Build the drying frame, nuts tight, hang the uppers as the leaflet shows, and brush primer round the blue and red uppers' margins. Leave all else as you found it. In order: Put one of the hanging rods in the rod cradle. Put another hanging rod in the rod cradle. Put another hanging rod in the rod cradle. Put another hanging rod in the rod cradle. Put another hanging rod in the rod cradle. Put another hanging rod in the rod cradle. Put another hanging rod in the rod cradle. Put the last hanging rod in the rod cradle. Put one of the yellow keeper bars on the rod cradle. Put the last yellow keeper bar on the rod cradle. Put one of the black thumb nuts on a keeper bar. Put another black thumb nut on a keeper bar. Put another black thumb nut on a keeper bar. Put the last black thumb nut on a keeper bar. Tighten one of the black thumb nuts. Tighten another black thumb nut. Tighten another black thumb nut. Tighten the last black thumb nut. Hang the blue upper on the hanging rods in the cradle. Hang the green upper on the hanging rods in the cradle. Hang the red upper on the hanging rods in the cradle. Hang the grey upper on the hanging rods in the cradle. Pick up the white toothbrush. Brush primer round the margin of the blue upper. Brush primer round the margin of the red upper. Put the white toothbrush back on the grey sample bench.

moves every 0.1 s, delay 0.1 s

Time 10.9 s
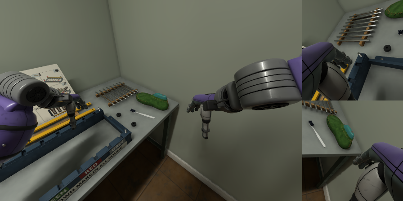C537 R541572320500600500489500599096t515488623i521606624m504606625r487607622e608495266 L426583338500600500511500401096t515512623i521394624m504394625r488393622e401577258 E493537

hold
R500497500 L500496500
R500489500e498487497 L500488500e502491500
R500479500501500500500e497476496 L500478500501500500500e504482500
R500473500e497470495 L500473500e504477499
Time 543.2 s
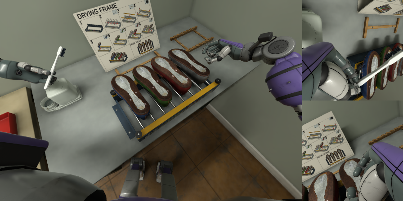C563 R559588351418557496499505600013t517527607i517567608m506544574r490540566e609569255 L409581322597495474485409462000t515462624i522447625m503448624r488449621e383560253 E506563

L493503513504511514500e502485525
L490503511504511515500e502484523
L488504508504511515500e502486520
L486503506503512515500e502486518
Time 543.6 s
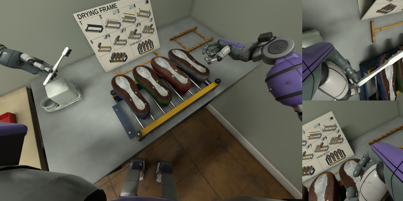C563 R559589351418557496498505600013t517527607i517567608m506544574r490540566e609570255 L405584327589516458497410457000t515462624i522447625m503448624r488449621e384554265 E506563

L485504504502511515500e502487516
L483504503501511515500e503489513
L480502500501511515500e502488511
L478503498499511515500e502489510
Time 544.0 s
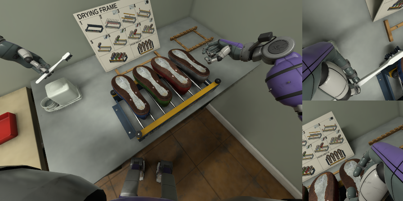C563 R559588351418557496499505600013t517527607i517567608m506544574r490540566e609570255 L398586329575537445509412454000t515462624i522447625m503448624r488449621e385549272 E506563

L476501496499511516500
L475502495498511516500
L473500493497511515500
L472500491496511515500
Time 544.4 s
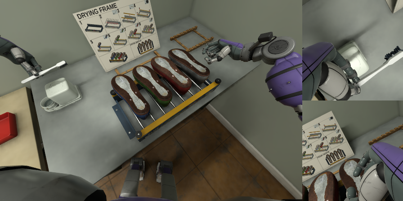C563 R559588351418557496498505600013t517527607i517567608m506544574r490540566e609569255 L387587326555551434521415453000t515462624i522447625m503448624r488449621e386544276 E506563

L470500489495510515500t502466482m502508496r500504498
L469499487494510515500
L468499486494510515500
L467500486494510515500
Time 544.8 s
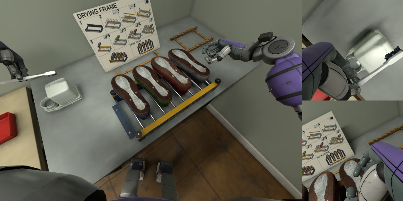C563 R559588351418557496498505600013t517527607i517567608m506544574r490540566e609569255 L373587321532555423533417455000t515462624i522447625m505448625r487449621e386542277 E506563

L467502486494510515500
L468507486494510515500
L470519486494509514500
L475530488495507511500
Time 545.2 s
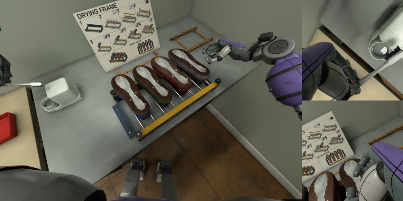C563 R559588351418557496498505600013t517527607i517567608m506544574r490540566e609569255 L358588315508552415545422456000t515462624i522447625m505448625r487449621e385541275 E506563

L486536493497505507500
L496533498
L500520500
L500508500
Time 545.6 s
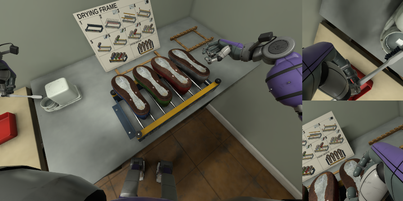C563 R559588351418557496499505600013t517527607i517567608m506544574r490540566e609570255 L351601312496548412550425457000t515462624i522447625m505448625r487449621e385546274 E506563

hold
hold
hold
hold
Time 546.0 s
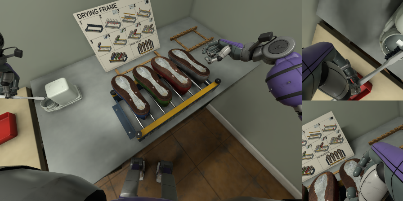C563 R559588351418557496498505600013t517527607i517567608m506544574r490540566e609569255 L351604312496548413550425456000t515462624i522447625m505448625r487449621e386546275 E506563

L501499501
hold
hold
hold
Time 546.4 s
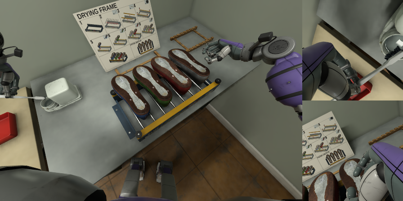C563 R559588351418557496498505600013t517527607i517567608m506544574r490540566e609569255 L351603312496548413550425456000t515462624i522447625m505448625r487449621e386546275 E506563

L502512499
L503524499499500501500
L503527498
L503522499499501501500
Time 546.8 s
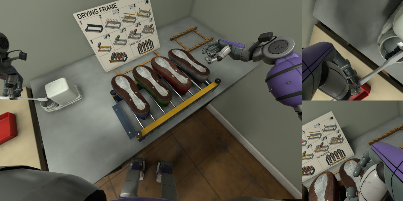C563 R559588351418557496498505600013t517527607i517567608m506544574r490540566e609570255 L352608312496548412550425457000t515462624i522447625m505448625r487449621e387549276 E506563

L502516499
L501509500
hold
L500498500
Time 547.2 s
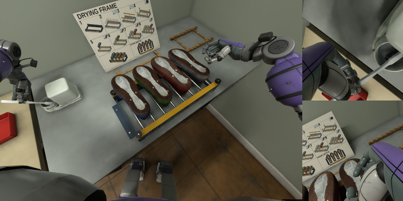C563 R559588351418557496498505600013t517527607i517567608m506544574r490540566e609569255 L353615311495547412550425457000t515462624i522447625m505448625r487449621e389552277 E506563

L499490500t502466482r501505498
L498482500
L497474499
L496472499
